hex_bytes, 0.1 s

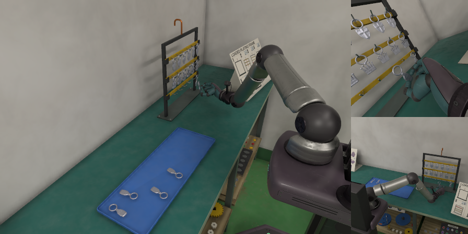R 128 626 1264, -96 24 17, 11 -22 97, 8, tips 18 31 106, 18 63 107, 7 45 63, -10 43 56, -22 42 51. Base. Camera 1496, -1 54 84, 100 1 0

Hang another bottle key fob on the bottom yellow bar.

8068798357298368B6FFF800800800800800800800800800800800800800800800800800800
